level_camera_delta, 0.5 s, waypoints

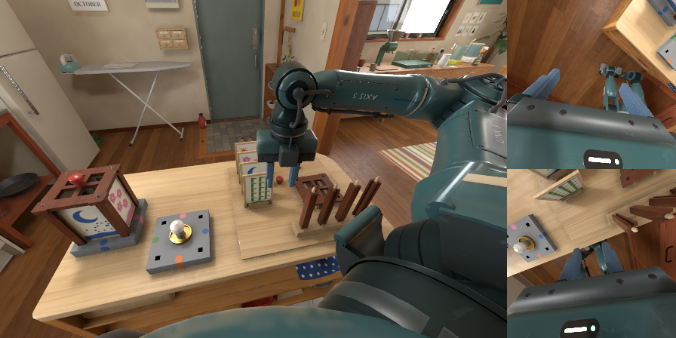R 63 300 315, 0 100 0, 100 0 3, 39. L -500 187 -41, 0 100 0, 82 0 57, 110. Base. Head -35 40. Camera 529, 0 64 77, 100 0 0

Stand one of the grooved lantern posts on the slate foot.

R586512511500481499500 L500500500500500500500 B500500500
